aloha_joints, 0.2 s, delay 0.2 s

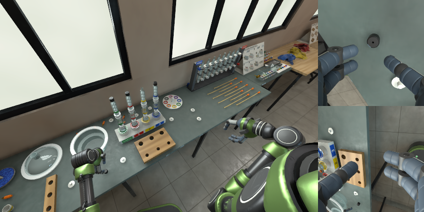R joints 59 4 134 67 -105 137, 387 -432 1109, 36 17 -92, -84 -37 -40, 34, tips 0 -26 145, 12 25 147, -12 25 146. L joints 12 -9 110 13 -71 157, 437 276 849, -13 2 -99, 97 -19 -14, 34, tips 0 26 145, 12 -25 146, -12 -25 147. Torso joints 687. Base. Camera 110 -15 1692, 66 -12 -74, -18 -98 0
[0.204, -0.151, 1.912, 0.227, -1.244, 2.735, 0.27, 0.000, 0.026, 0.145, 0.012, -0.025, 0.146, -0.012, -0.025, 0.147, 1.028, 0.067, 2.337, 1.174, -1.831, 2.385, 0.27, 0.000, -0.026, 0.145, 0.012, 0.025, 0.147, -0.012, 0.025, 0.146, 0.687, 0.000, 0.000, 0.000]

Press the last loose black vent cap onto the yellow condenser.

[0.210, -0.166, 1.835, 0.222, -1.152, 2.731, 0.27, 0.000, 0.026, 0.145, 0.012, -0.025, 0.147, -0.012, -0.026, 0.146, 1.028, 0.067, 2.337, 1.174, -1.831, 2.384, 0.27, 0.000, -0.026, 0.145, 0.012, 0.025, 0.147, -0.012, 0.025, 0.146, 0.687, 0.000, 0.000, 0.000]
